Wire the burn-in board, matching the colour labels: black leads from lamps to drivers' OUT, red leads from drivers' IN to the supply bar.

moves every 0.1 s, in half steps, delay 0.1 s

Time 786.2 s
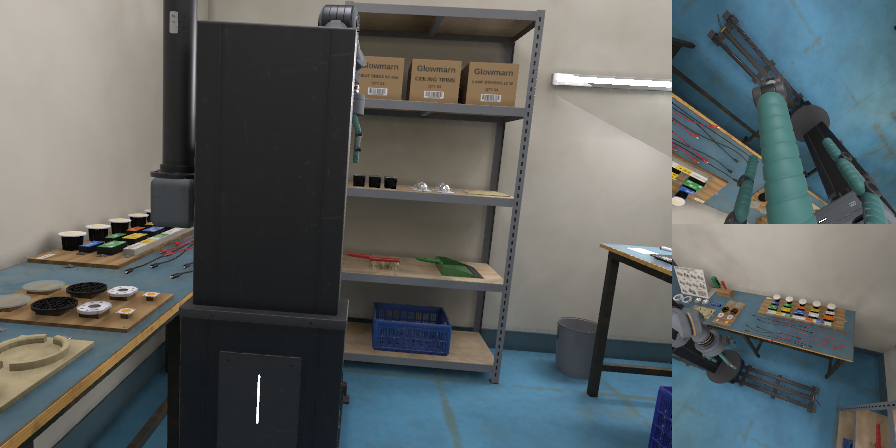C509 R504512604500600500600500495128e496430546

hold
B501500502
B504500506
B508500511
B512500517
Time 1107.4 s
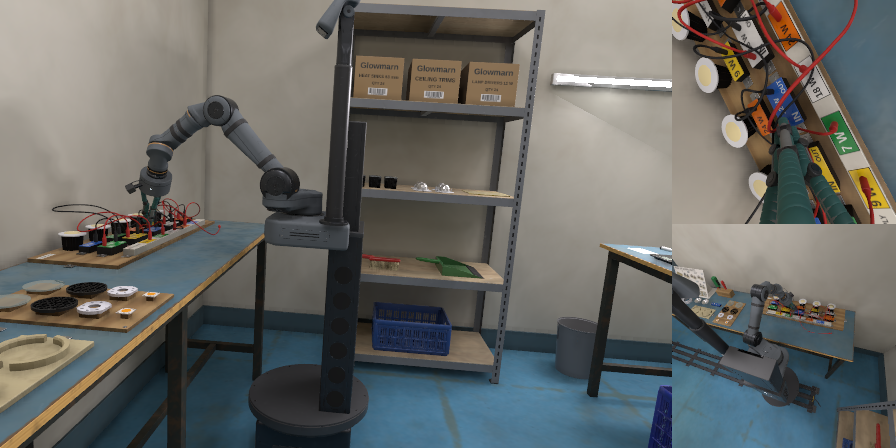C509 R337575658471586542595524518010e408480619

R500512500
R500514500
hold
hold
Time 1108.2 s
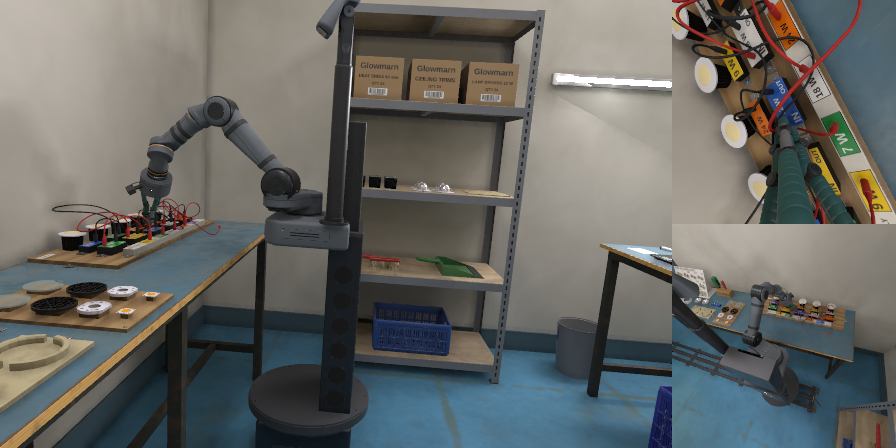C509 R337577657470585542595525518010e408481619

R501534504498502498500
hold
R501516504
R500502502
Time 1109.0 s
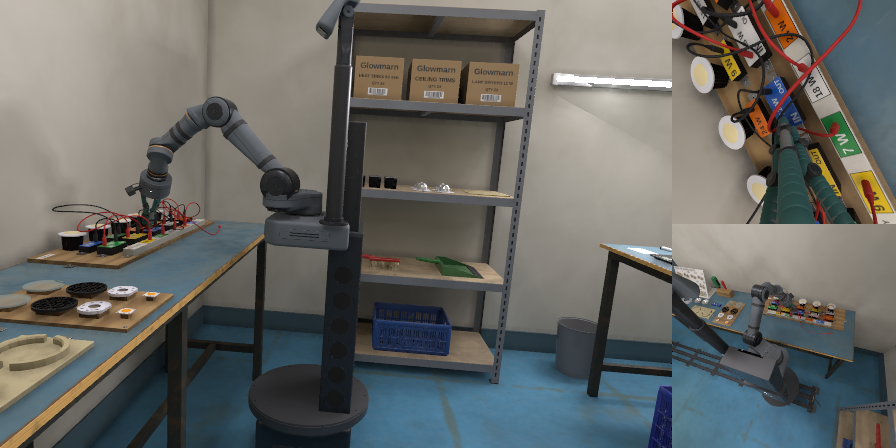C509 R337577657470586541595524517009e407481620

hold
R500500502
hold
hold
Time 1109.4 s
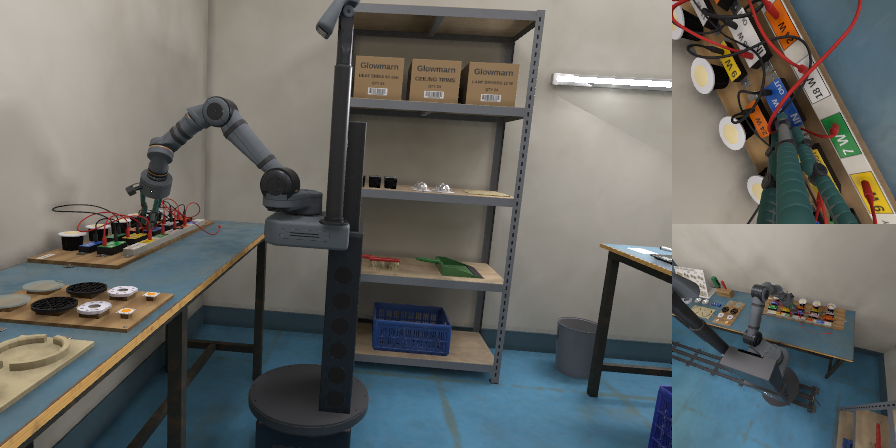C509 R337577658471586541595524517024e407481620

hold
R504488497500498498500
R513464492497492496500
R523440492493482493500
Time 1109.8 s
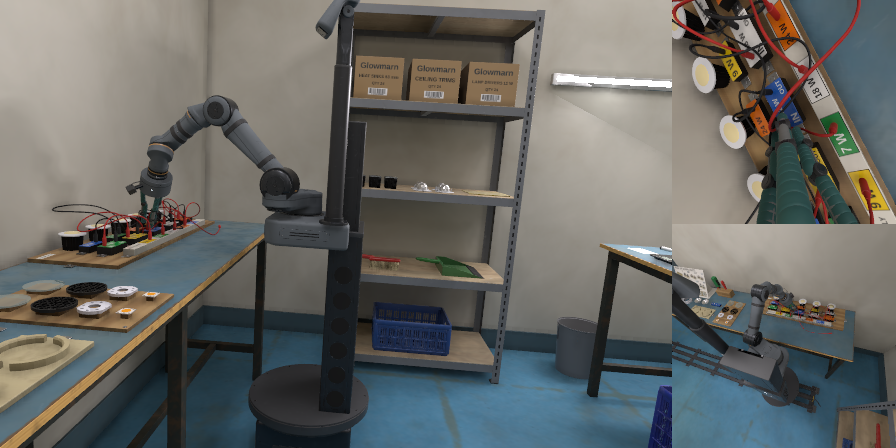C509 R338574657470587540595523520024e410478620

R532422499486470488500
R534424511483460483500
R530436521482456479500
R527452528484454476500
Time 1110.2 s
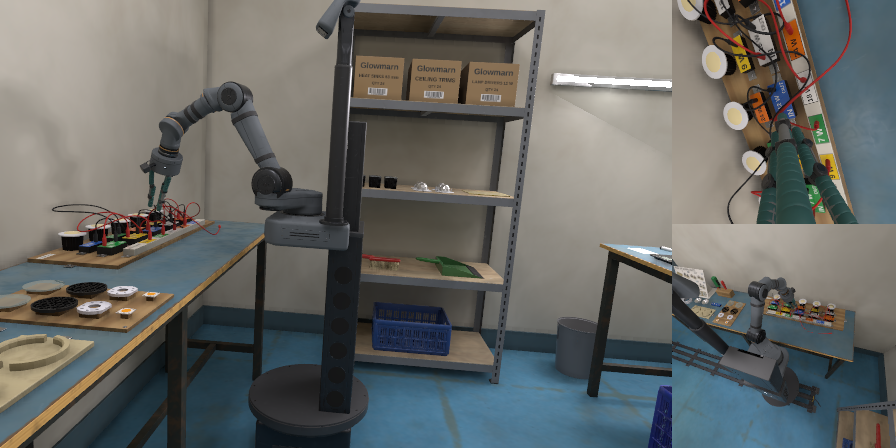C509 R345558659472593523589516543024e418467627

R526466534486454476500
R527476540488454476500
R528482546490454475500
R530490550492456475500
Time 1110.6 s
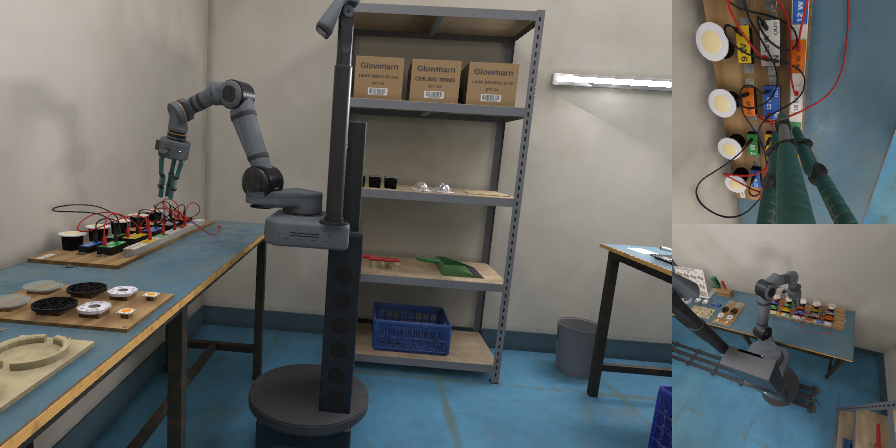C509 R351551667484599506571507570024e415466638

R531496552493456473500
R529500552495456472500
R527504554500456474500
R523508555502456475500
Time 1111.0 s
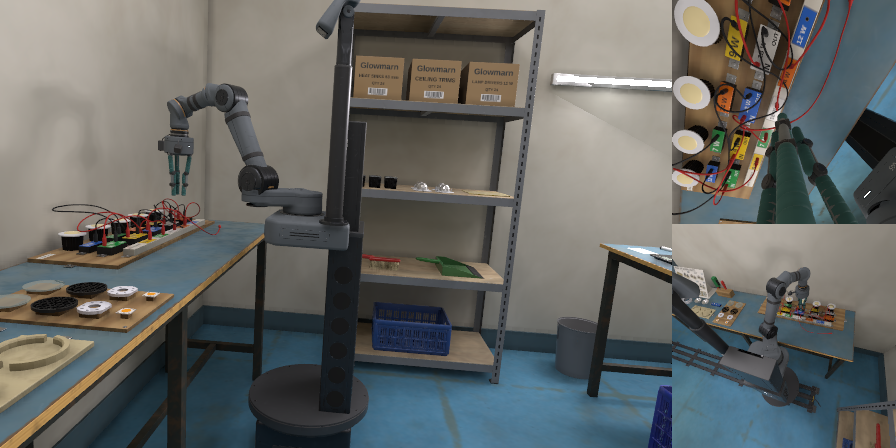C509 R358551678503600501544497590024e407468650

R521510555504456475500
R519512556508456474500
R519514554510454476500
R519516552510454476500
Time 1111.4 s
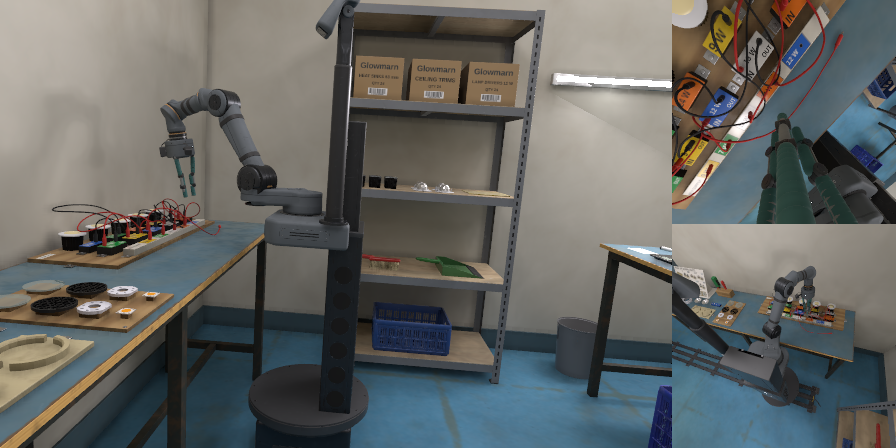C509 R362553691520597510509488599024e399472657

R519516554513456478500
R517516554515456479500
R515514552517456481500
R515516552519456483500
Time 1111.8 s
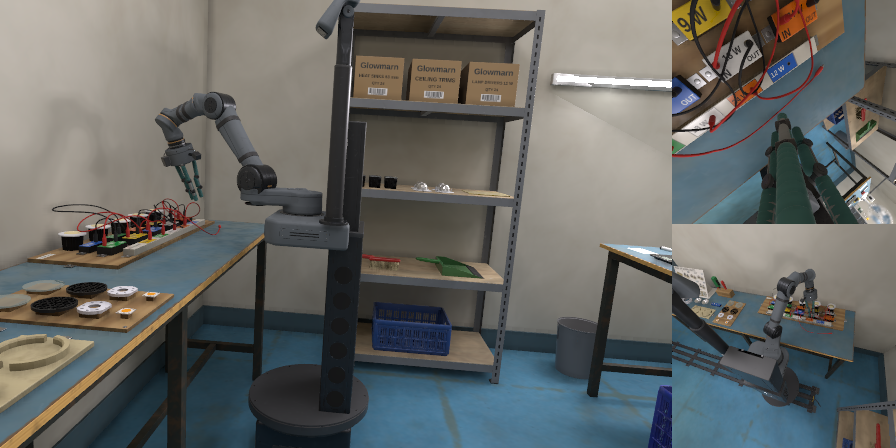C509 R366557703529591529473479594024e396474658

R515518552520456485500
R513518553522456486500e506500477
R510518551524456486500
R510518549524456488500
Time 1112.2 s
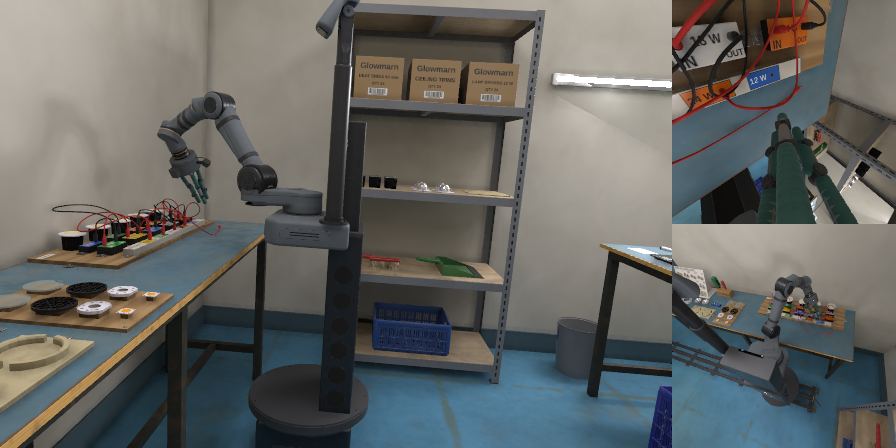C509 R369561714526581552440471575024e397474654

R510520551525456492500
R511520553526456496500
R510520551526456496500
R510520549526456498500
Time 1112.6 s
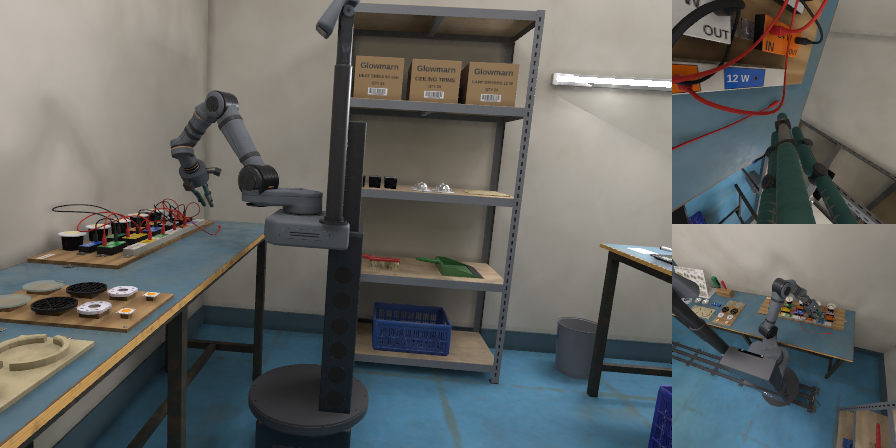C509 R371565726509568573418464544024e401473652

R511522545524458500500e529520501
R510520539521460503500e537534504
R512516535519466503500e540534510
R509514531517472503500
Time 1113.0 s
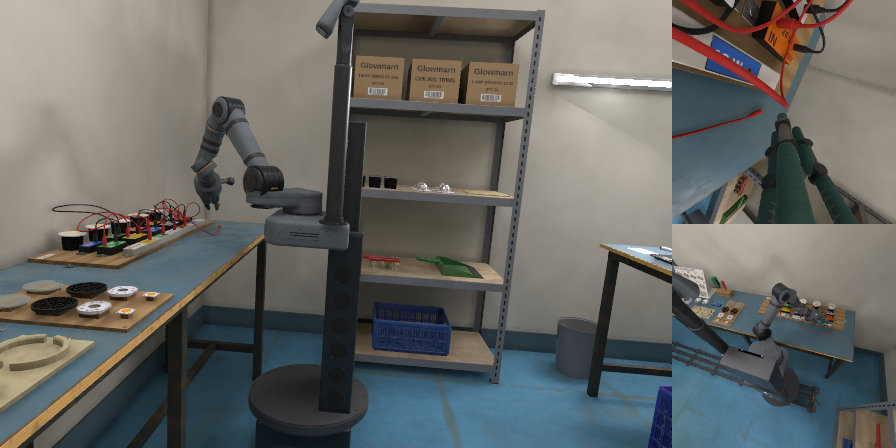C509 R373570735485555582410459511024e408479654

R508512523511480504500
R504506513507488503500
R501502506504494501500e512512502
hold
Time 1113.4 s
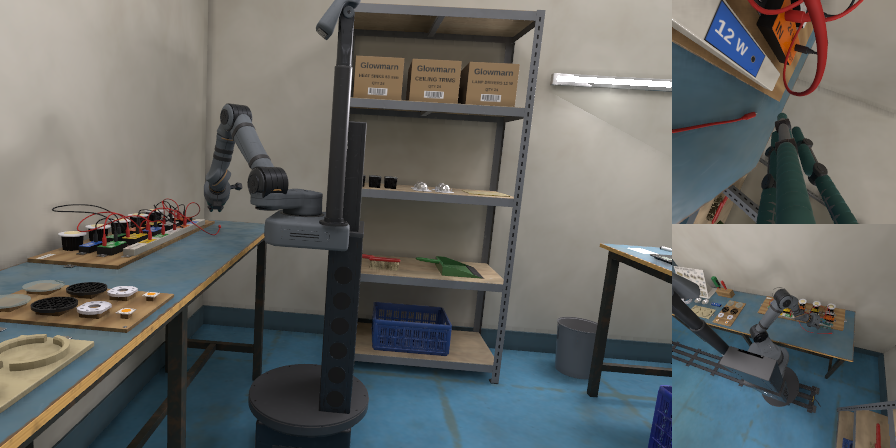C509 R374572739475550583410457499024e412483656

R502500500
hold
R505508503
R513530506e506526509
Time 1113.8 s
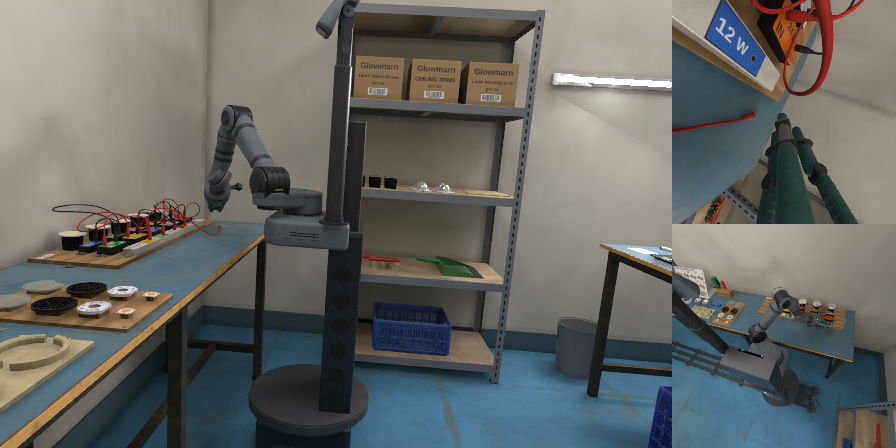C509 R375572739475550583410457499024e412484657

R517550507500502500500e506546511
R517558507e504552513
R515558508e497548521
R511548504e497536517
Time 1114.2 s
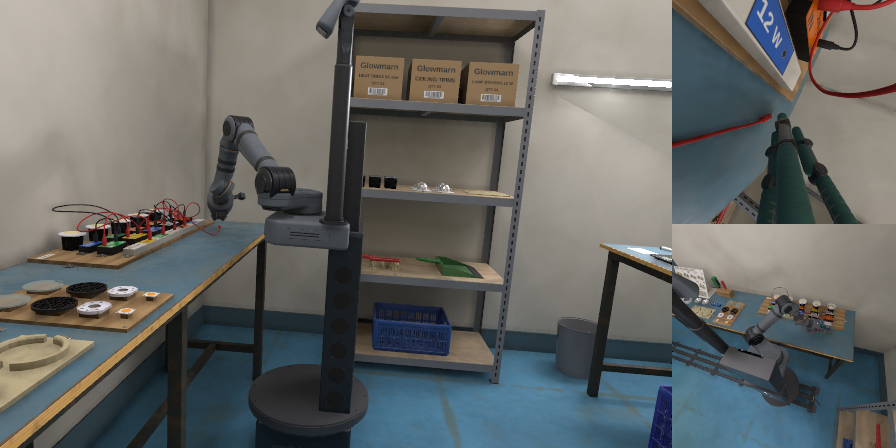C509 R378584741476550583410457500024e413494660

R507534503e498530511
R502522500e499522504
R500514500e500514502
R500510500
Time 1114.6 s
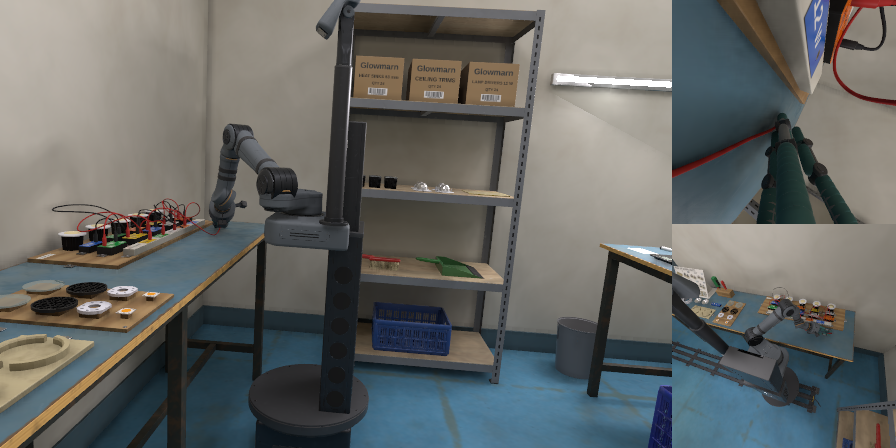C509 R379589741476549584410457500023e413499662

hold
hold
R500510500498500498490
R500510500498500498490
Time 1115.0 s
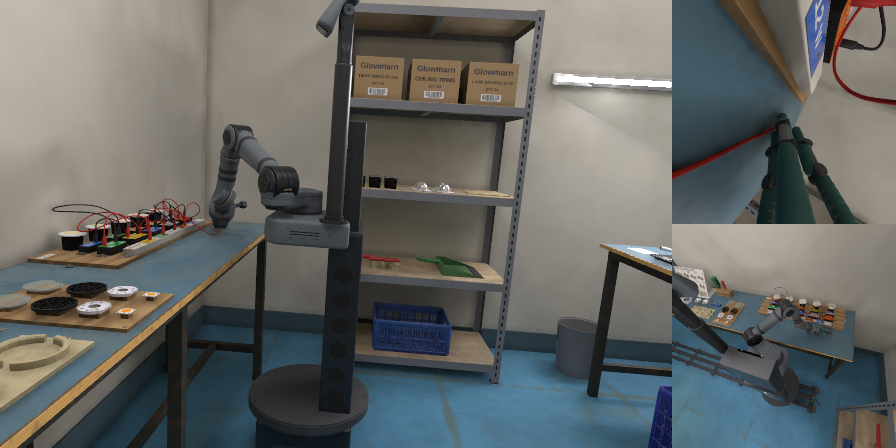C509 R379589741476549584410457500023e413499661

R500510500498500500490
R504508501498502500483
hold
R502500502
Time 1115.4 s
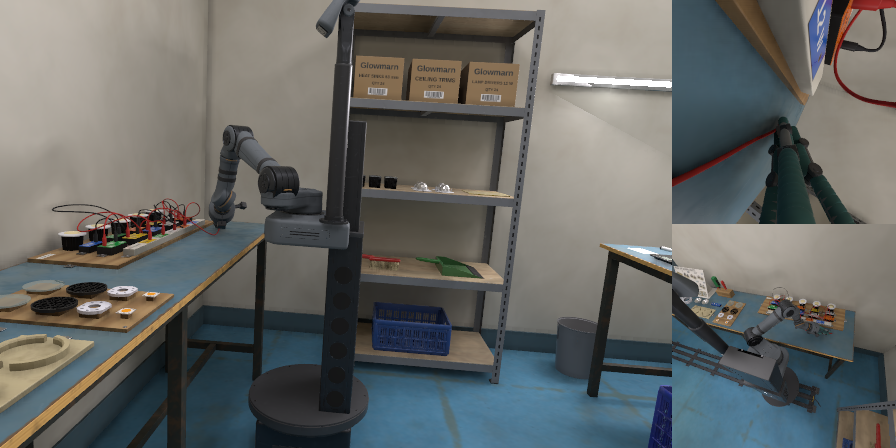C509 R379590741476549584410456500010e413500661

R500476500493504497500
R500446500489510496500
R497430496485520494500
R495426493479528495500
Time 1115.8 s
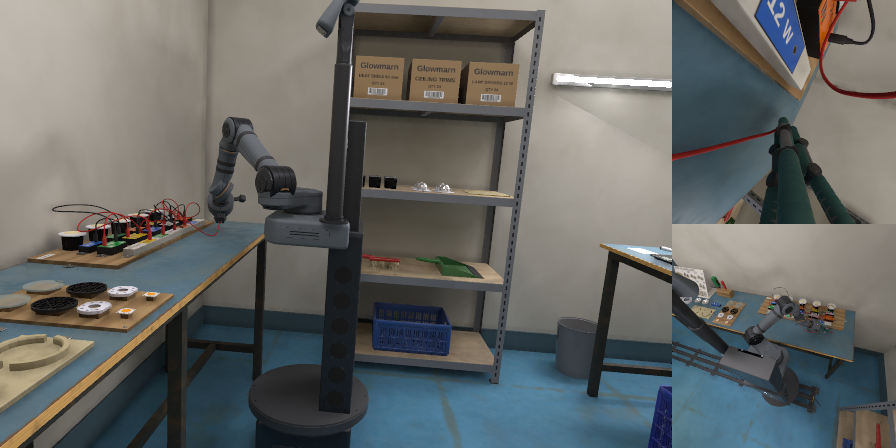C509 R379580741484556581409459511010e412488658

R490430491477532498500
R490440491478536500500
R491450493478538500500
R492454491478542502500
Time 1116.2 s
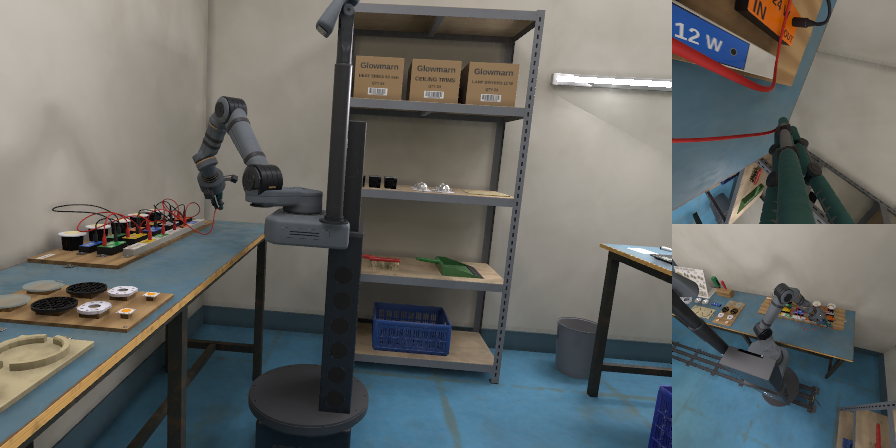C509 R378568739503567574415463537010e407477657

R492454487474544504500
R489454484473546507500
R485456480471548511500
R482464479472548513500
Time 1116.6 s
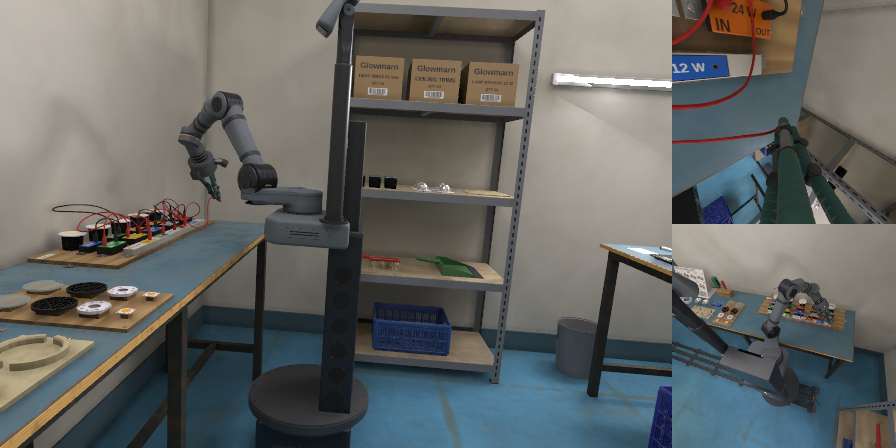C509 R376558736522580556434470569010e402472662

R478470477472546515500
R474476476473544519500
R472484476471542523500
R474494478470538527500
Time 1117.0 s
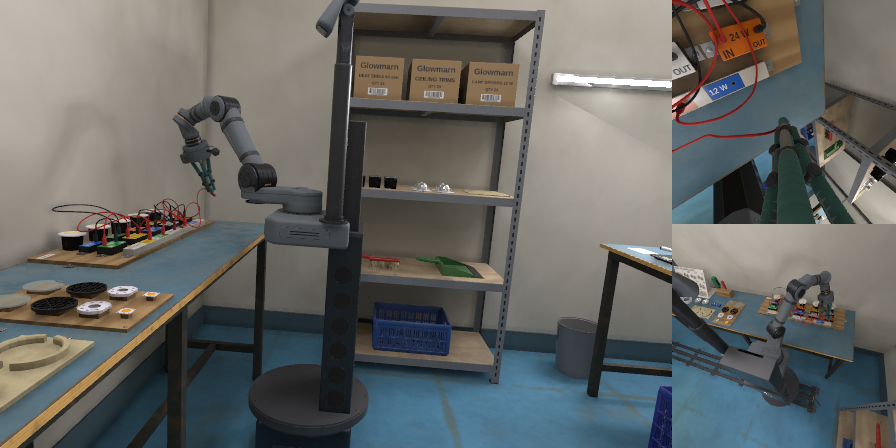C509 R370551731526592530465480592010e398475673

R475502482469534531500e515510544
R477510485471530535500
R480516489472528539500
R483518493473526543500
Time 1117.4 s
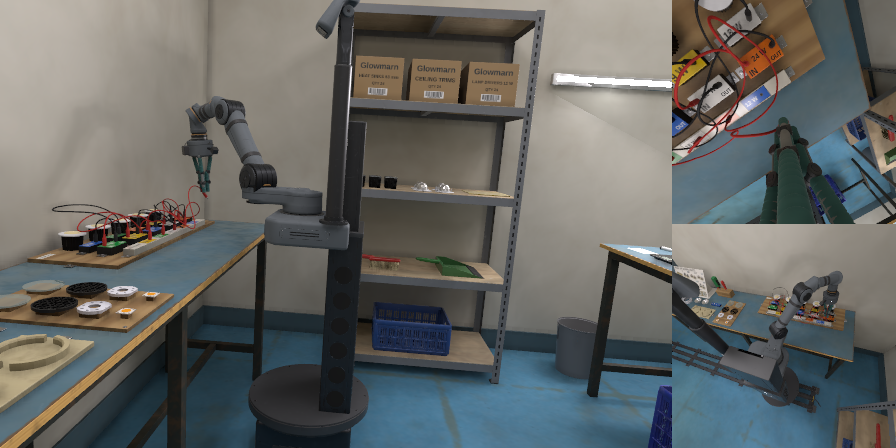C509 R364553727503600501495499600010e402476683

R485522492475526545500
R485530492477526544500
R485538492479524544500
R489552496484522539500
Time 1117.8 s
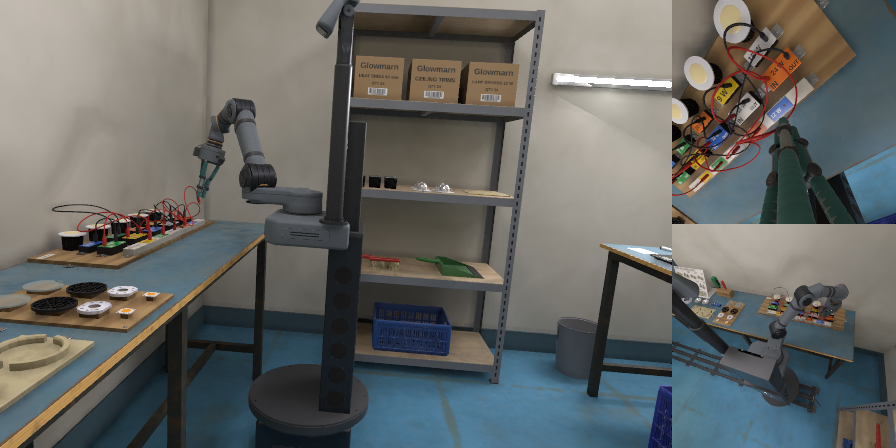C509 R361560726469594486511518598010e412475686

R491566495489518532500
R495562497493512519500
R498548498498506511500
R500526498
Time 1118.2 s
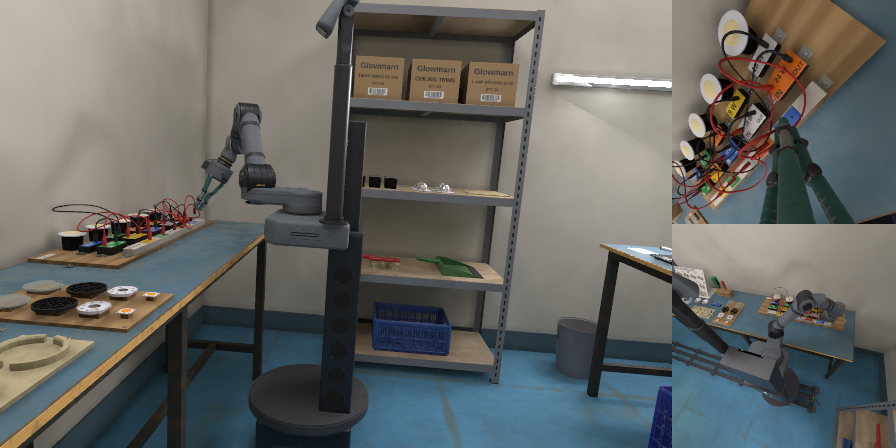C509 R360571725453587484516526595010e415478689

R502508498500502502500
hold
R500500500
hold
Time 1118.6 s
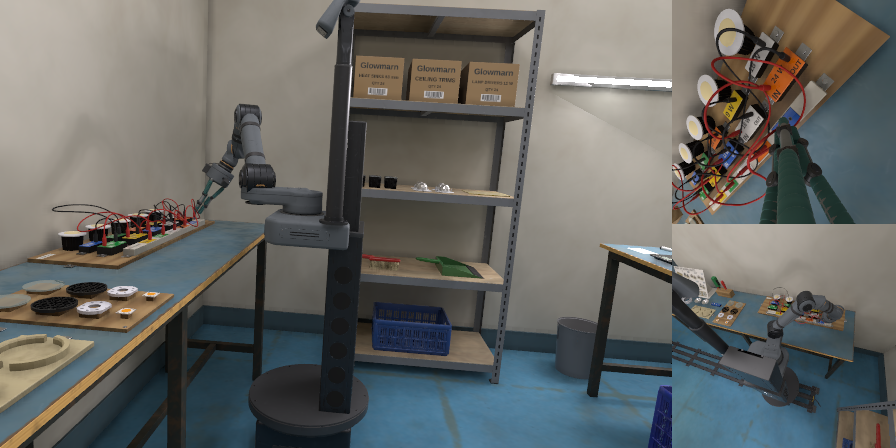C509 R360573725451586485517526595010e415479689

hold
hold
R498500500
hold
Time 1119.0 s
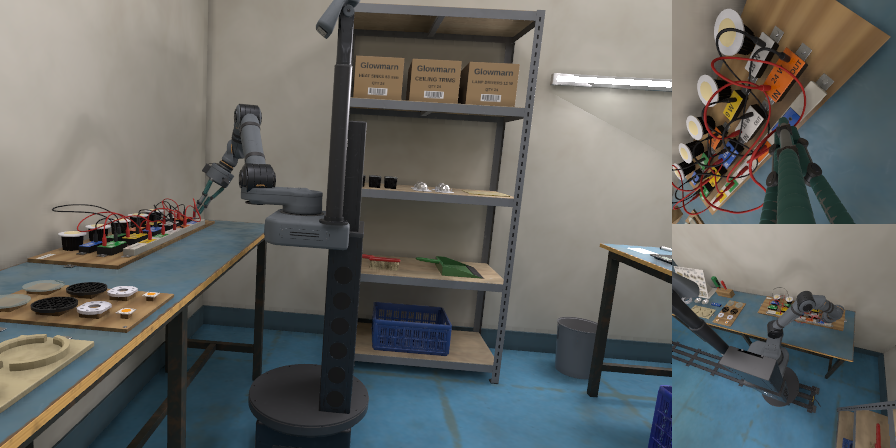C509 R359573725451586485517526595010e415479690

hold
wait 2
R504504497502500500500
R506508499506500499500
R502510500
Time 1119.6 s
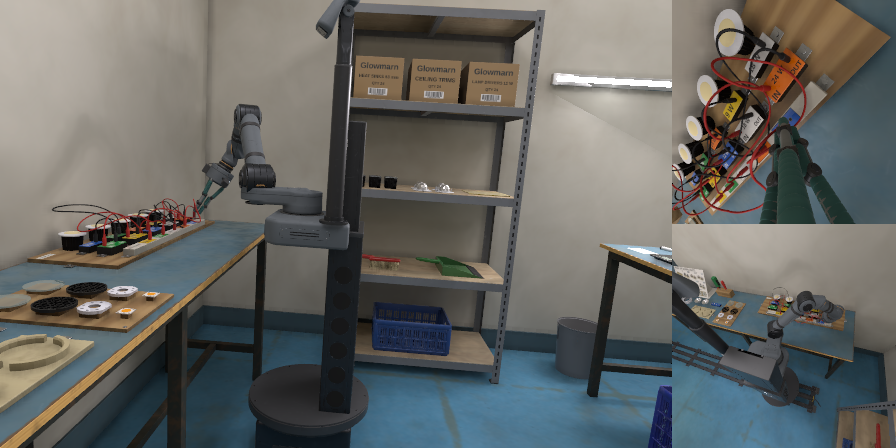C509 R360574725451586486517525595010e415479689

R496510503
R492512503
R492510503
R498508500
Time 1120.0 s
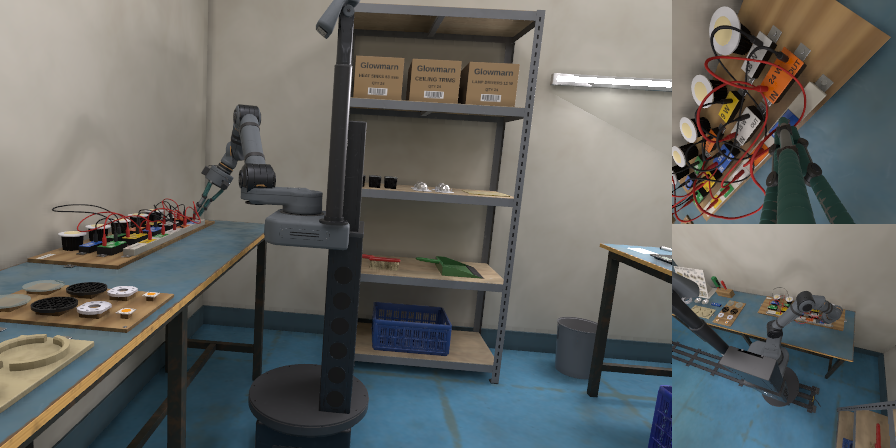C509 R359576725451586487517524596010e414480689

R502510500
hold
R500510500
hold
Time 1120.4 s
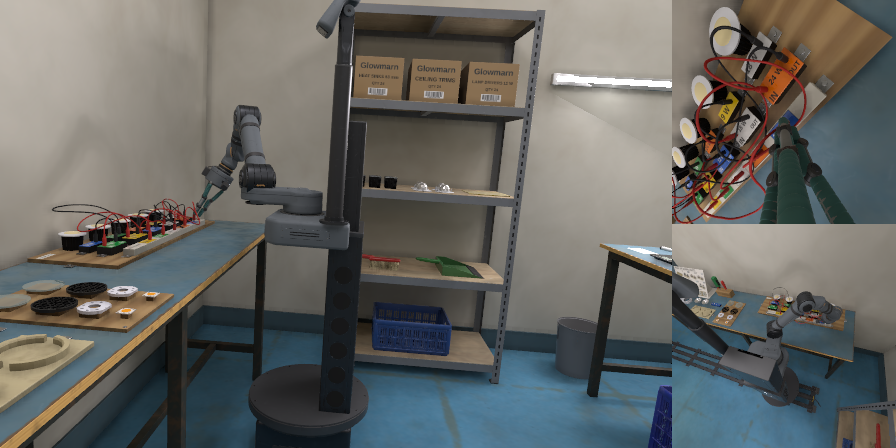C509 R359576725451586487517524596009e414480690

hold
R500522498
R500534498
R500534498
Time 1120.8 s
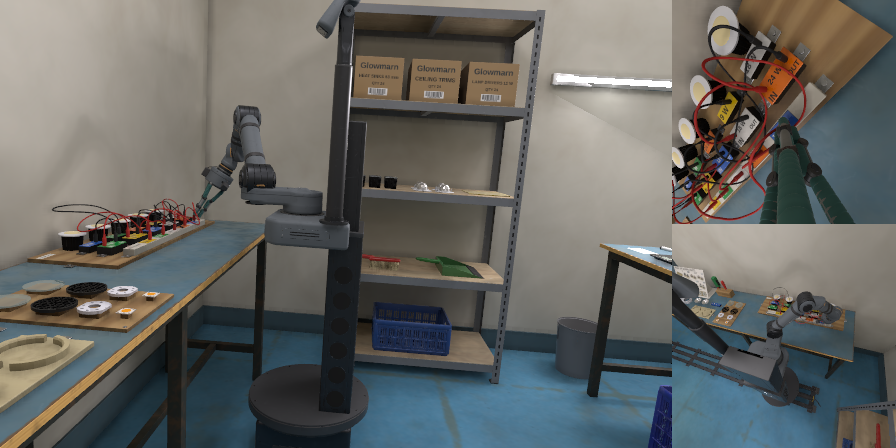C509 R359578725450586488517523596009e414481690

hold
R498514498
R498502498
R498498498
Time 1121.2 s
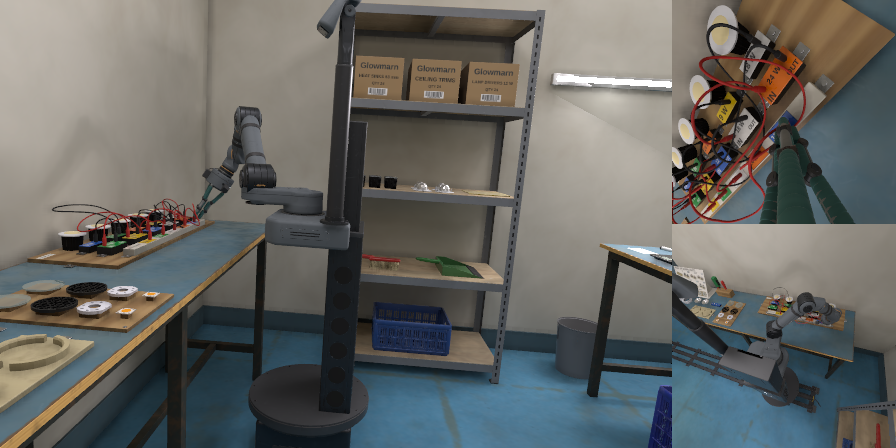C509 R359578725450586487517524596009e414481690

hold
hold
hold
hold
R498498500500500502526
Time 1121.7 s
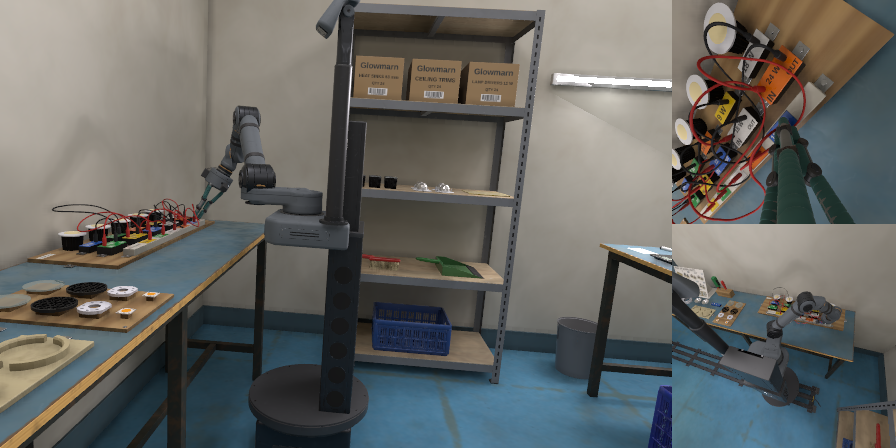C509 R359578725452587488517523596009e414481690

hold
hold
hold
hold
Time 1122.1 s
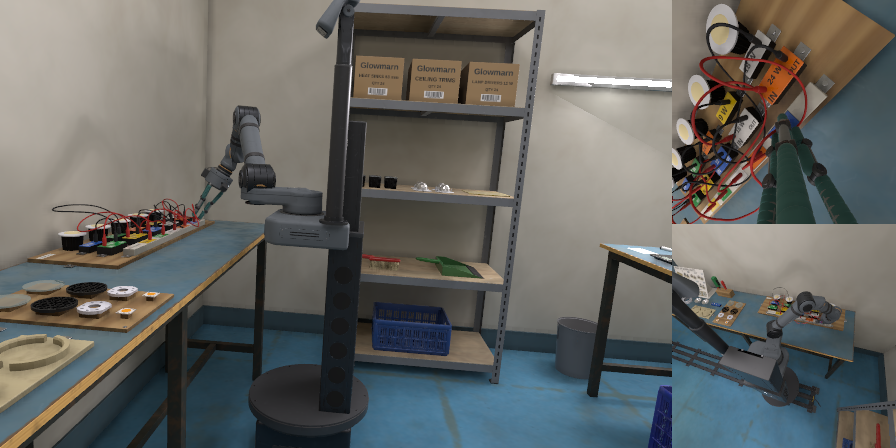C509 R359578725451586488517523596026e414481689

hold
R506490501
R515466504
R527436506
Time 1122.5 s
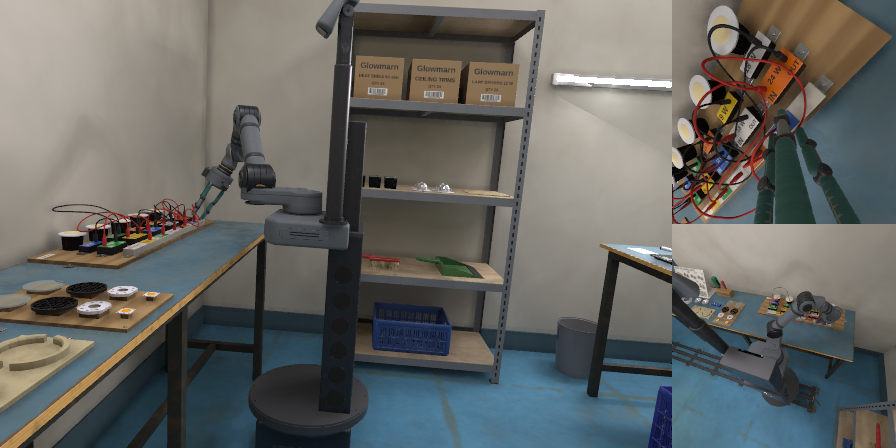C509 R360574726451586488517523596036e416479689

R540408508500498498500
R552392508499500494500
R562390506500500488500
R573398500503500481500
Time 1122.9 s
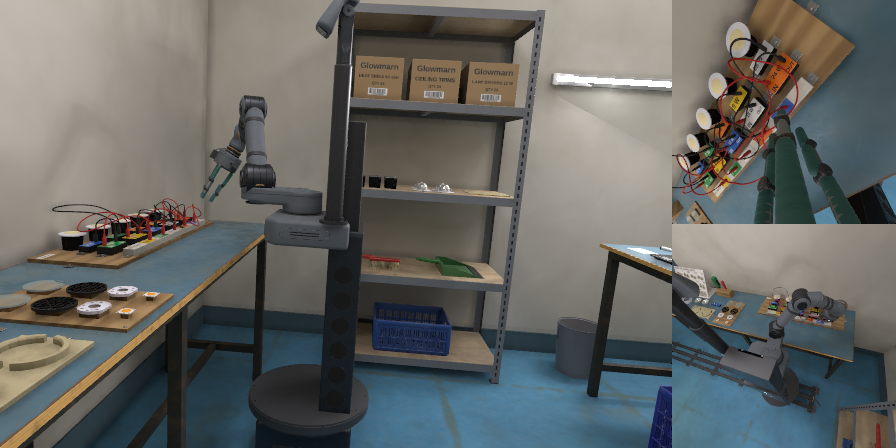C509 R371552727455588489518521596036e422470682

R588410494506500473500
R594426491505500469500
R586444492505500471500
R570462495504498475500
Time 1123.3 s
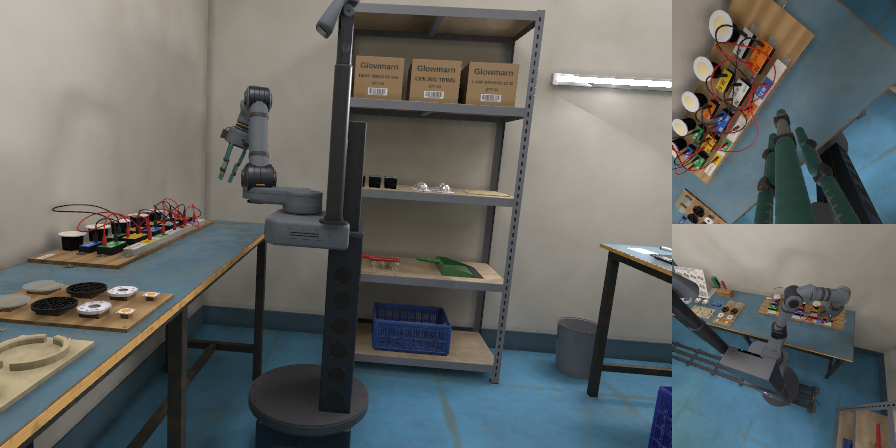C509 R390535725473596494522512597036e427464674

R552474494503498479500
R532484497502500486500
R514494498
hold
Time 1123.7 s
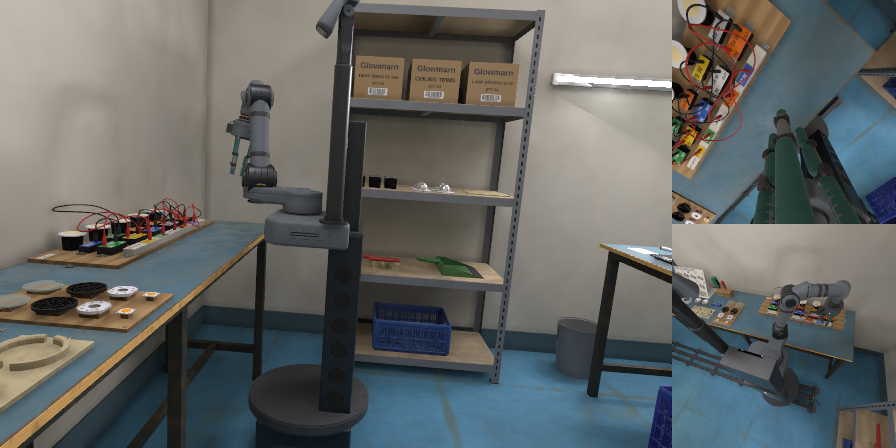C509 R398531724483598496523508597036e428463672

hold
hold
hold
hold
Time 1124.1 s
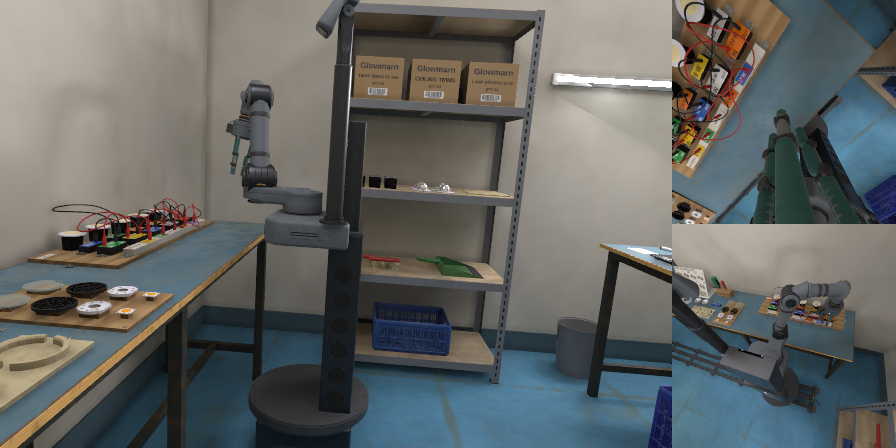C509 R398532724484599495523508597036e428463672

hold
hold
hold
hold
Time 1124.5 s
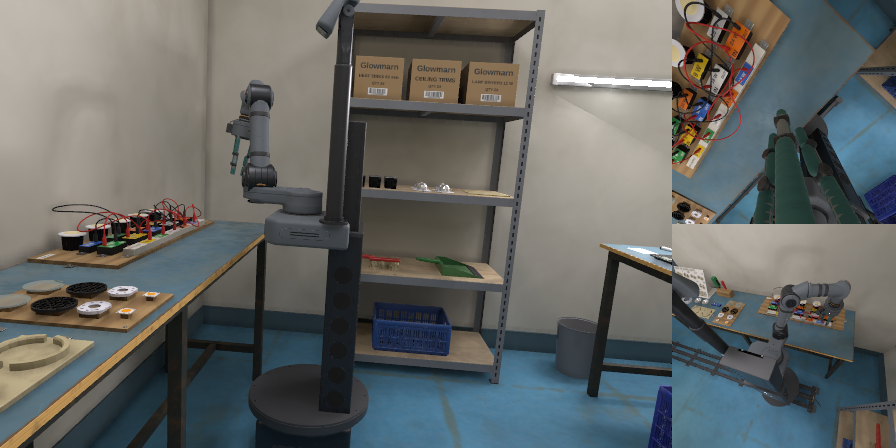C509 R398532724484599495523508597036e428463672

hold
hold
hold
hold
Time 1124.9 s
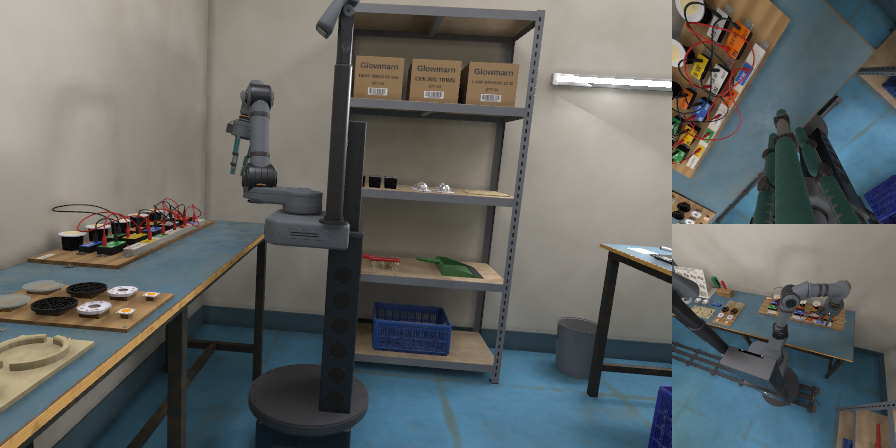C509 R398532724484599495523508597036e428463672

done
